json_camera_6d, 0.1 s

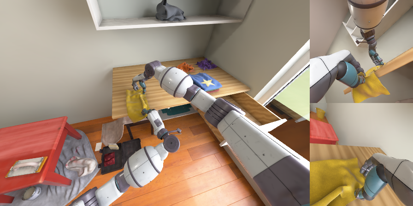R -121 -103 832, -3 68 73, -80 -45 39, 60, tips 21 18 153, 30 98 155, 6 98 155. L -58 72 679, -56 -13 82, 31 88 35, 0, tips 21 -49 154, 30 -65 156, 6 -63 154. Base. Head 0 46. Camera 1350, 0 -69 -72
{"right": {"position": [-0.121, -0.103, 0.832], "rotation": [-0.594, 0.576, -0.561, -0.804, -0.454, 0.385], "gripper": 0.060, "thumb": [0.021, 0.018, 0.153], "index": [0.030, 0.098, 0.155], "middle": [0.006, 0.098, 0.155]}, "left": {"position": [-0.058, 0.072, 0.679], "rotation": [0.770, -0.452, 0.451, 0.314, 0.883, 0.350], "gripper": 0.000, "thumb": [0.021, -0.049, 0.154], "index": [0.030, -0.065, 0.156], "middle": [0.006, -0.063, 0.154]}, "base": [0.000, 0.000, 0.000], "head": [0.000, 0.804]}

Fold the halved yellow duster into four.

{"right": {"position": [-0.121, -0.102, 0.834], "rotation": [-0.594, 0.576, -0.561, -0.804, -0.456, 0.382], "gripper": 0.059, "thumb": [0.021, 0.019, 0.153], "index": [0.030, 0.098, 0.155], "middle": [0.006, 0.098, 0.155]}, "left": {"position": [-0.057, 0.073, 0.680], "rotation": [0.770, -0.451, 0.451, 0.310, 0.882, 0.354], "gripper": 0.041, "thumb": [0.022, -0.025, 0.153], "index": [0.030, -0.090, 0.155], "middle": [0.006, -0.090, 0.155]}, "base": [0.000, 0.000, 0.000], "head": [0.001, 0.804]}
